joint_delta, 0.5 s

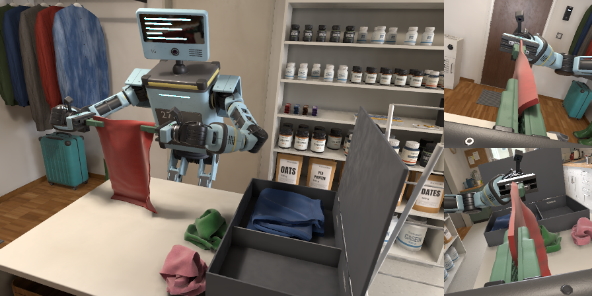R joints 77 40 -45 86 -39 60 -68, 550 -111 1145, 1 100 -1, 100 -1 -1, 3. L joints 82 39 -52 86 -34 55 -70, 554 85 1154, 0 -100 1, -100 0 3, 3. Torso joints 456. Base. Camera 1453 667 1467, -90 -28 -35, -31 95 4

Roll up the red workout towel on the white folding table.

R499491552527454504545497 L494488560522449510544497 T488 B500500500
